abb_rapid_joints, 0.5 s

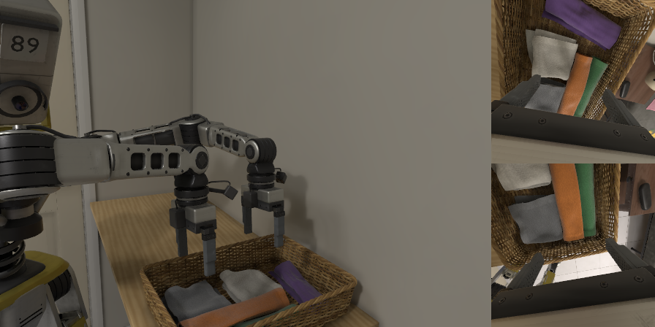R joints 106 2 -102 77 -78 84 20, 461 45 193, 9 -6 -99, 80 -59 11, 110. L joints 106 35 -108 73 105 -79 -91, 561 214 194, 9 -6 -99, 80 -59 11, 110. Torso joints 448. Base. Camera 738 -522 532, -29 93 -21, 95 30 4
T_ROB_R: MoveAbsJ [106.2,1.5,-102.2,76.9,-77.6,84.3,19.6], vmax, fine, tool0;
T_ROB_R: g_MoveTo 109.8;
T_ROB_L: MoveAbsJ [106.3,35.0,-108.3,73.0,105.2,-79.5,-91.1], vmax, fine, tool0;
T_ROB_L: g_MoveTo 110.0;
Set_torso [448.1];
Set_base [0.0,0.0,0.0];

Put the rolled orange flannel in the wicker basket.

T_ROB_R: MoveAbsJ [112.0,8.0,-97.9,89.1,-74.2,87.8,19.3], vmax, fine, tool0;
T_ROB_R: g_MoveTo 110.0;
T_ROB_L: MoveAbsJ [116.1,47.6,-108.9,87.8,106.4,-85.6,-82.5], vmax, fine, tool0;
